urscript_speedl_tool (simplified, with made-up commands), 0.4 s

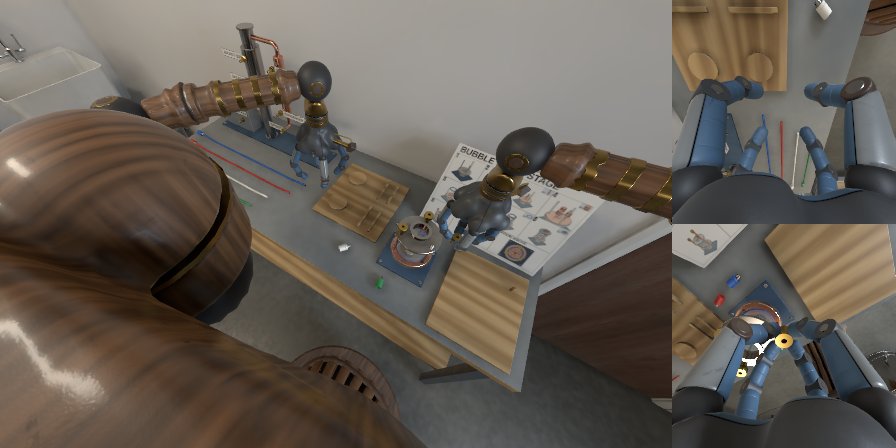R 329 564 348, 0 100 0, -41 0 -91, 22, tips 0 -20 179, 20 0 179, 0 21 179, -21 0 179. L -50 561 594, 0 100 0, 21 0 -98, 84, tips 0 52 179, 52 0 179, 0 -52 179, -52 0 179. Camera 1610, 0 82 57, 100 0 0

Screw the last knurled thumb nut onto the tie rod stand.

right: speedl(in_tool([-0.075, 0.034, -0.061, -0.01, 0.00, -1.20]), a=5)
right: rq_move(246)
right: set_thumb([0.000, 0.000, 0.000])
right: set_index([0.003, 0.000, 0.001])
right: set_middle([0.000, 0.000, 0.000])
right: set_ring([-0.001, 0.004, -0.002])
left: speedl(in_tool([0.000, 0.000, 0.000, 0.00, 0.00, 0.00]), a=5)
left: rq_move(145)
left: set_thumb([0.000, 0.000, 0.000])
left: set_index([0.000, 0.000, 0.000])
left: set_middle([0.000, 0.000, 0.000])
left: set_ring([0.000, 0.000, 0.000])
